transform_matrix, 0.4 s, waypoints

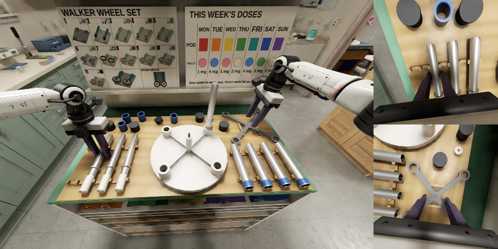R 617 -344 64, 0 12 -99, 100 -1 0, 60. L 480 329 28, -14 1 -99, -1 -100 -1, 29. Base. Head -3 44. Camera 152 -4 493, 72 -3 -69, -5 -100 0
right matrix: 0.009 1.000 0.004 0.617 0.992 -0.010 0.123 -0.344 0.123 0.003 -0.992 0.064; gripper: 0.060
left matrix: 0.990 -0.010 -0.140 0.480 -0.009 -1.000 0.006 0.329 -0.140 -0.005 -0.990 0.028; gripper: 0.029
base: 0.000 0.000 0.000
head: -0.048 0.766

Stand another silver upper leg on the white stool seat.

right matrix: 0.009 1.000 0.004 0.616 0.992 -0.010 0.123 -0.344 0.123 0.003 -0.992 0.064
left matrix: 0.990 -0.010 -0.141 0.479 -0.009 -1.000 0.006 0.329 -0.141 -0.005 -0.990 0.027; gripper: 0.000
head: -0.050 0.763
